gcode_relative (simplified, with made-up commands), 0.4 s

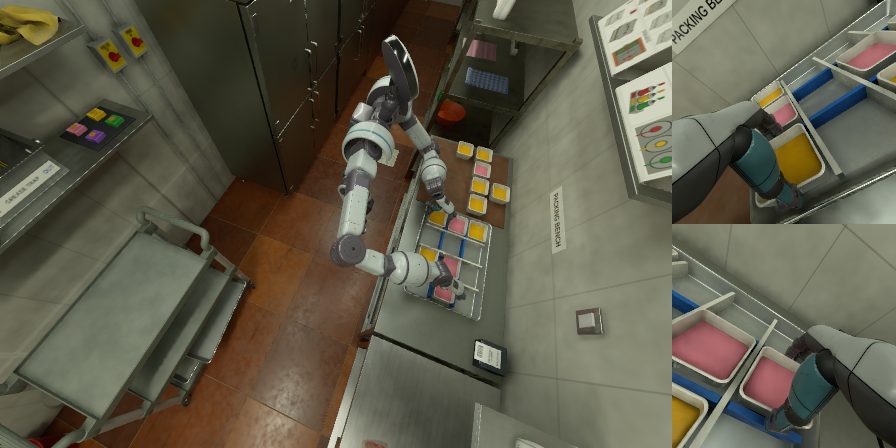R 621 -545 60, 0 1 -100, 100 -3 0, 97, tips 21 0 153, 29 117 155, 5 117 155. L 508 -118 58, 1 2 -100, -100 1 -1, 98, tips 21 1 154, 30 -117 155, 6 -117 155. Base. Camera 157 -1013 1288, -15 44 -89, 93 37 3

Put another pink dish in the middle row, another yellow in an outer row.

T1 G91 G1 X0.5 Y-0.4 Z-2.7 A0.0 B0.0 C0.0 S82.0
T2 G91 G1 X-0.6 Y0.2 Z-3.0 A-0.1 B-1.1 C0.1 S82.7
